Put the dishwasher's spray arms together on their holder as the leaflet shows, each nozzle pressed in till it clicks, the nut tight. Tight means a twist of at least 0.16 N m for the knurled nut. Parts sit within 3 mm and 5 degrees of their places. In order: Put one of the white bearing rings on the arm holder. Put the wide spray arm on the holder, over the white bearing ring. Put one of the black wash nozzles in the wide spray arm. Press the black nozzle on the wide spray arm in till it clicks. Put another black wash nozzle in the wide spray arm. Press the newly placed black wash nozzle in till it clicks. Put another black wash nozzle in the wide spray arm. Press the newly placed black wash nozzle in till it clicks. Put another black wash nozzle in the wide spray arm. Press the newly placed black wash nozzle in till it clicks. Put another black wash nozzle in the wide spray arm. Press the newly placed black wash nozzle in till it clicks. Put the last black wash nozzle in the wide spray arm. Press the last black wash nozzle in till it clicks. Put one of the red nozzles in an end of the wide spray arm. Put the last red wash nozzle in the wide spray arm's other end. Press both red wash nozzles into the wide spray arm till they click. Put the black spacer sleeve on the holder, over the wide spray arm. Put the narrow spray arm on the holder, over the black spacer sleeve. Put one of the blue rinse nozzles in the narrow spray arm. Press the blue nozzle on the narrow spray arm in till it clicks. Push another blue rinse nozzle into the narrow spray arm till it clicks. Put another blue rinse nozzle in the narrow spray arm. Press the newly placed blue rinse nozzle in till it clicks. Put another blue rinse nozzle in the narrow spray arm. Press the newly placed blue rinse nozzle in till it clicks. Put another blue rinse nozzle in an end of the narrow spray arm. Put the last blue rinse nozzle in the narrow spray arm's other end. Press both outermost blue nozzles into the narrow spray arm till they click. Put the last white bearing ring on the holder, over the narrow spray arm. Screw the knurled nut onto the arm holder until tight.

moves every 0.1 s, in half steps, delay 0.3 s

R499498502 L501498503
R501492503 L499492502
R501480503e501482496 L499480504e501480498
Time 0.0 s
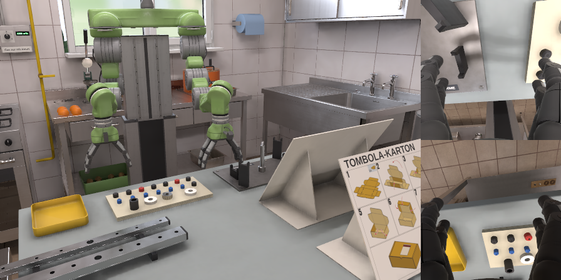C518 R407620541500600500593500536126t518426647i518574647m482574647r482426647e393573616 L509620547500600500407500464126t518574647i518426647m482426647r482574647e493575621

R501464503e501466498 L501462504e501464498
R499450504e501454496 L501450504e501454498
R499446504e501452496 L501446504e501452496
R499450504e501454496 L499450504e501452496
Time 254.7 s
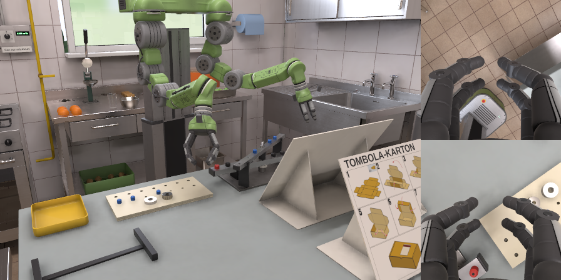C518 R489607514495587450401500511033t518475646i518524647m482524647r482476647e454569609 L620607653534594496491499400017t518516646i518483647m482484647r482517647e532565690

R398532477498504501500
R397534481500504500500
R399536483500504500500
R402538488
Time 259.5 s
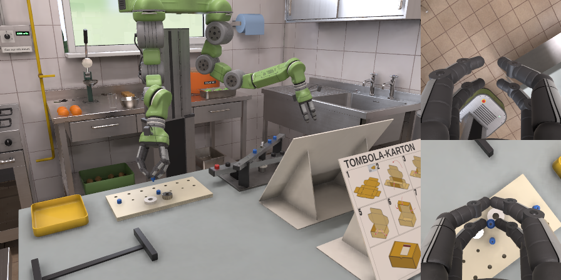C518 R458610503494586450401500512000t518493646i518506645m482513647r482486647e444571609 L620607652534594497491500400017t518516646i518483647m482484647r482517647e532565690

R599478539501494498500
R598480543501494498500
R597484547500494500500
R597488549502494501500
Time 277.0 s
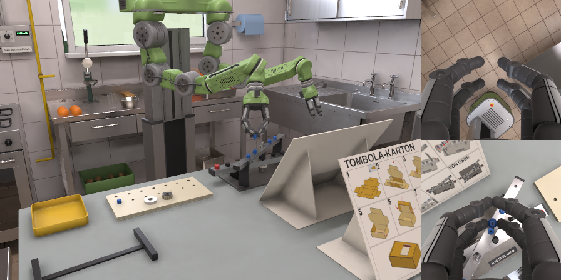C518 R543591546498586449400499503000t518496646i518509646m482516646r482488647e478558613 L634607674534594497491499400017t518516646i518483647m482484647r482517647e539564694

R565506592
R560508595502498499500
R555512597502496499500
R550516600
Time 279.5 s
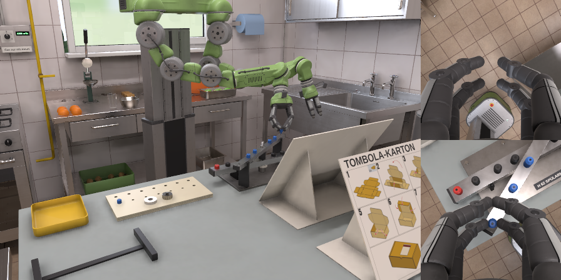C518 R578605606499587450400500500000t518496646i518509646m482516646r482488647e500552637 L634607674534594496491499400017t518516646i518483647m482484647r482517647e539564693

R496506499
Ri500496498
hold
hold
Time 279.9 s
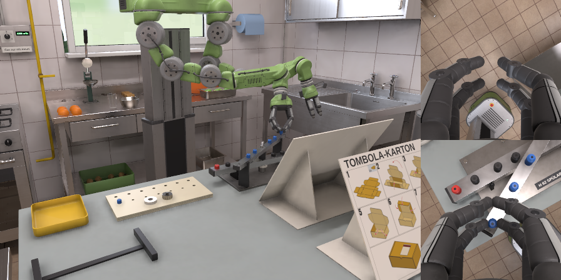C518 R578607606500587450400500500000t518496646i518509646m482516646r482489647e500553637 L634607674534594496491499400017t518516646i518483647m482484647r482517647e539564694

hold
Rt500495500i500507501m500494500r500505499
Rt500487500i500509501m500485494r500515493
Ri500507501
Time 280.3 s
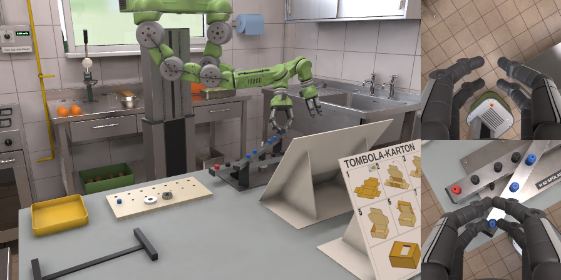C518 R578607606500587450400500500000t518496646i518509646m482516646r482489646e500553637 L634607674534594496491499400017t518516646i518483647m482484647r482517647e539564693

hold
Rt500499501
Rr500513494
hold
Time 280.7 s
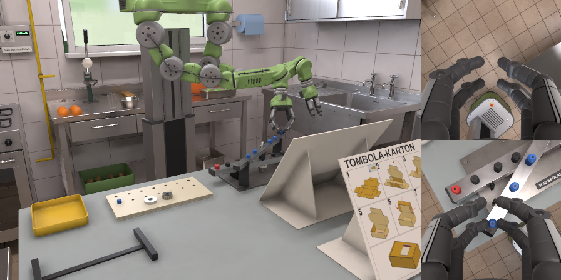C518 R578607606500587450400500500016t518484646i518516647m482515646r482490646e500553637 L634607674534594496491499400017t518516646i518483647m482484647r482517647e539564693

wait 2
R496506501
R496510501
R494512500
R494514498
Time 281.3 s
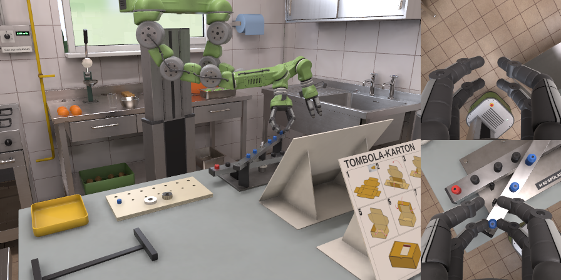C518 R578607606500587450400500500016t518484647i518516647m482515646r482489646e500553637 L634607674534594496491499400017t518516646i518483647m482484647r482517647e539564693

R494516498
hold
hold
hold
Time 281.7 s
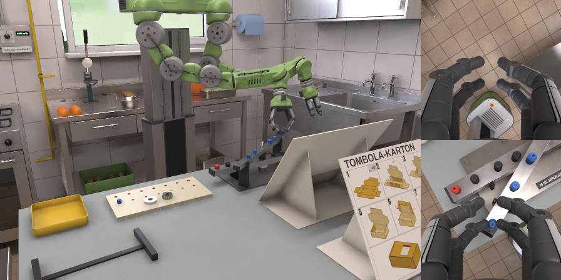C518 R578608606500587450400500500016t518484647i518516647m482515645r482489645e500554637 L633607674534594496491499400017t518516646i518483647m482484647r482517647e539564693

R494504500m500493498r500507498
R494498500m500499500r500501500
R496496499t500499500i500501500m500501500r500499500
R496494499t500498500i500502500m500502500
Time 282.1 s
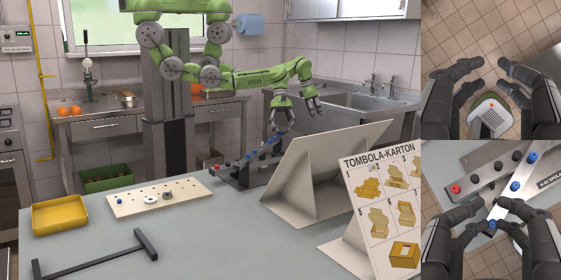C518 R578608606500587450400500500016t518484647i518516647m482515645r482489646e500554637 L634607674534594496491499400017t518516646i518483647m482484647r482517647e539564693

R496478499t500497500i500503500m500502500r500498500
R498460493t500496500i500504500m500502500r500498500
R512454472t500493500i500507500m500508500r500490500
R522458448m500507501r500490501
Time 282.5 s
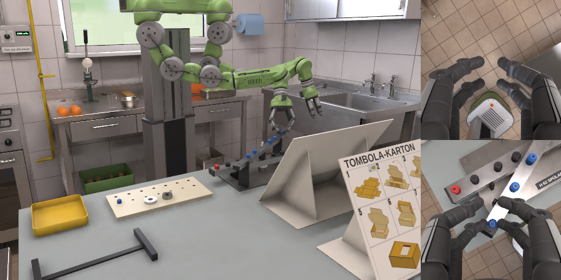C518 R578607606499587450400500500020t518482647i518518647m482517646r482487646e500553637 L634607674534594496491499400017t518516646i518483647m482484647r482517647e539564693

R525460422m500504501
R519462404501502498500m500502500r500496500
R503468395501504498500r500498500
R485472394
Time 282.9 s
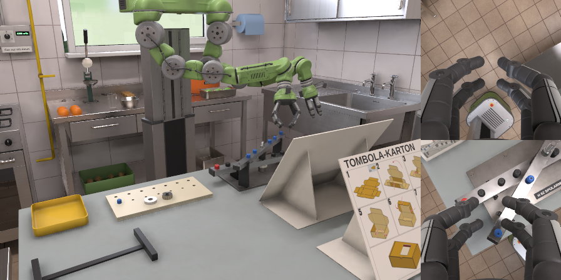C518 R582598596499587450400499501033t518476647i518524647m482524647r482478647e505546632 L634607674534594496491499400017t518516646i518483647m482484647r482517647e539564693

R467478398498502499500r500499500
R456480401498504499500
R445486405
R438490407500504500500
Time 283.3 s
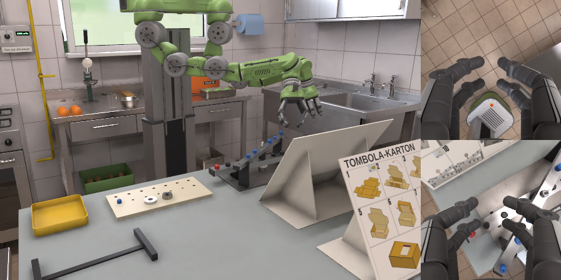C518 R582593576499587450400500503033t518475647i518525647m482524646r482476646e506543624 L634607674534594496491499400017t518516646i518483647m482484647r482517647e538564694

R431496411500504500500
R427498416
R422502421498504499500
R417502424
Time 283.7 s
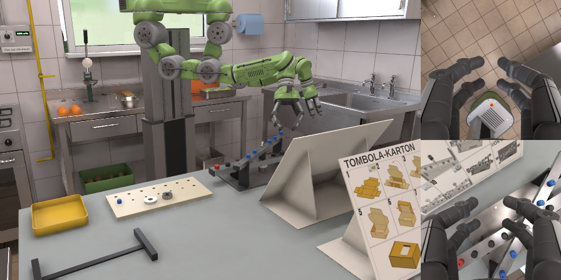C518 R570590556497587450400500505033t518475647i518525647m482525646r482476647e500545614 L634607674534594496491499400017t518516646i518483647m482484647r482517647e538564694

R413506429500504500500
R411508431500504500500
R410510435499504502500
R407512436499504502500
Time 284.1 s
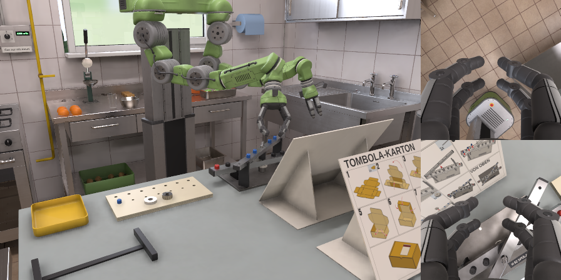C518 R551591537497587450400501508033t518475647i518525647m482525646r482476647e488552607 L634607674534594496491499400017t518516646i518483647m482484647r482517647e539564694

R406514440500504500500e452514485
R403514443500504500500
R402516449
R401518451498504499500
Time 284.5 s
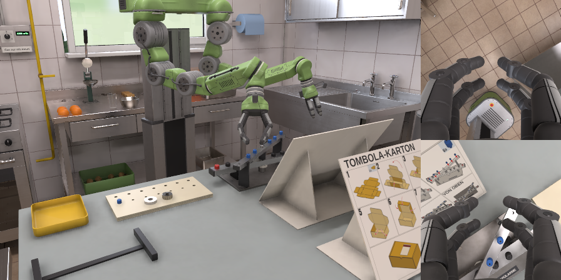C518 R532594523495587451401501510033t518475647i518525647m482525646r482476647e477556603 L634607674534594496491499400017t518516646i518483647m482484647r482517647e539564694

R399520452
R398522454499504502500
R399524461
R398526463500504500500
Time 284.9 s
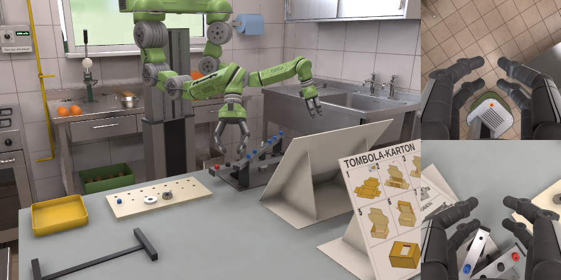C518 R514597513495587450401501512033t518475647i518525647m482525646r482476647e469560601 L634607674534594496491499400017t518516646i518483647m482484647r482517647e539564694

R397526466
R396528470
R395530474499502502500
R394532478
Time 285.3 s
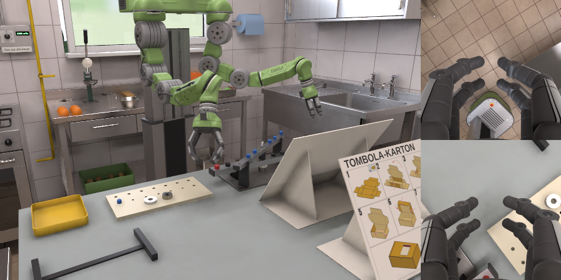C518 R493603505493587451401501514034t518475647i518525647m482525646r482476647e460564600 L634607674534594496491499400017t518516646i518483647m482484647r482517647e539564694

R396532480498504499500
R396534485
R397538491
R396538495
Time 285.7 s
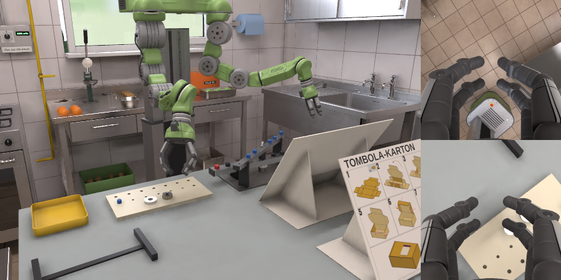C518 R468610498493587451401501516034t518475647i518525647m482525646r482476647e449569601 L633607674534594496491499400017t518516646i518483647m482484647r482517647e539564694

R397540499499502502500
R398542504
R402544509
R410542513
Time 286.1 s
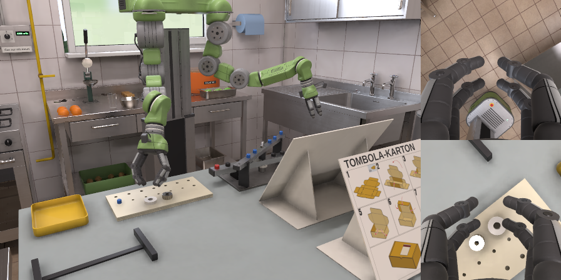C518 R449617497492587451401501517034t518475647i518525647m482525646r482476647e443571603 L633607674534594496491499400017t518516646i518483647m482484647r482517647e539564694

R430530513
R454520510
R478510506
R491502504500500500500
